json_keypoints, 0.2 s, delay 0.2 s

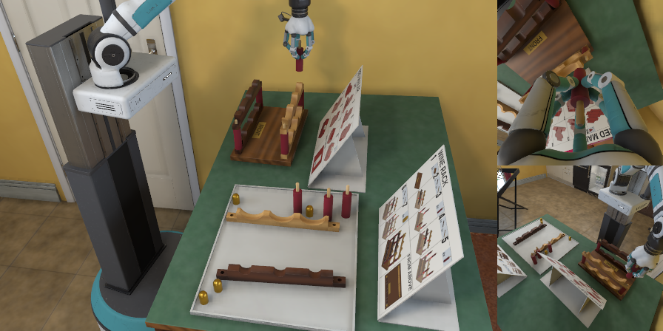R 525 506 294, 0 -1 -100, 99 15 0, 21, tips 0 -18 145, 17 -6 145, 11 15 146, -11 15 146, -18 -6 145. Base. Camera 1048 -1117 1043, -35 72 -60, 92 38 -7
{"arm": {"points": [525.1, 507.5, 414.3, 504.6, 503.3, 294.4, 544.8, 509.1, 294.2], "thumb": [0.0, -18.0, 145.0], "index": [16.7, -6.2, 145.2], "middle": [10.8, 14.7, 145.6], "ring": [-11.1, 14.9, 145.7], "little": [-17.5, -5.8, 145.4]}, "base": [0.0, 0.0, 0.000]}

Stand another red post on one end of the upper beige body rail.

{"arm": {"points": [521.5, 533.1, 378.8, 500.5, 529.5, 258.9, 542.2, 535.6, 258.8], "thumb": [0.0, 10.6, 124.2], "index": [-20.3, 9.8, 110.3], "middle": [-15.1, -17.0, 110.6], "ring": [12.3, -20.8, 109.7], "little": [22.4, 4.7, 110.3]}}
